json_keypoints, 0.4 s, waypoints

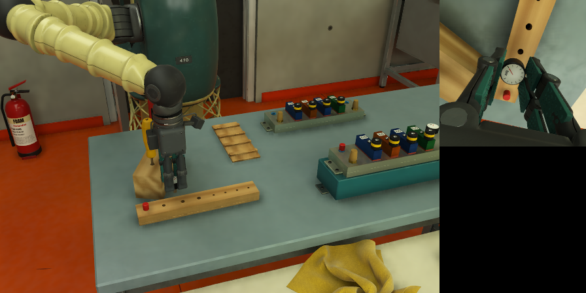R 861 -186 92, 0 0 -100, 100 -1 0, 29. Base. Camera 1681 -320 677, -82 25 -52, 30 95 -2
{"arm": {"points": [860.5, -186.1, 211.8, 836.3, -185.9, 91.7, 885.0, -186.2, 91.8]}, "base": [0.0, 0.0, 0.000]}

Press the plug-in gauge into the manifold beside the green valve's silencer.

{"arm": {"points": [808.6, -42.1, 232.2, 798.2, -42.1, 112.2, 818.7, -42.2, 112.2]}, "base": [0.0, 0.1, 0.000]}
